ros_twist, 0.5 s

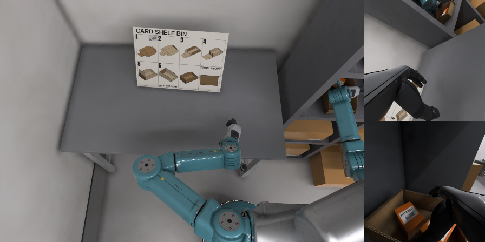R 708 -362 75, 59 -3 -81, -5 -100 1, 96, tips 15 -34 107, 21 126 110, 4 127 112. L 431 198 133, 27 25 -93, -88 45 -13, 66, tips 15 -6 124, 21 -87 126, 4 -87 126. Base. Camera 74 361 1167, 37 2 -93, 4 -100 -1

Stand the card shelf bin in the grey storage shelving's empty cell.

right_twist: {linear: {x: -0.081, y: -0.001, z: 0.067}, angular: {x: 0.00, y: 0.00, z: 0.00}}
right_gripper: {position: 0.096}
right_thumb: {thumb_x: 0.000, thumb_y: 0.000, thumb_z: 0.000}
right_index: {index_x: 0.000, index_y: 0.000, index_z: 0.000}
right_middle: {middle_x: 0.000, middle_y: 0.000, middle_z: 0.000}
left_twist: {linear: {x: 0.000, y: 0.000, z: 0.000}, angular: {x: 0.00, y: 0.00, z: 0.00}}
left_gripper: {position: 0.067}
left_thumb: {thumb_x: 0.000, thumb_y: 0.000, thumb_z: 0.000}
left_index: {index_x: 0.000, index_y: 0.000, index_z: 0.000}
left_middle: {middle_x: 0.000, middle_y: 0.000, middle_z: 0.000}
cmd_vel: {linear: {x: 0.000, y: 0.000}, angular: {z: 0.000}}
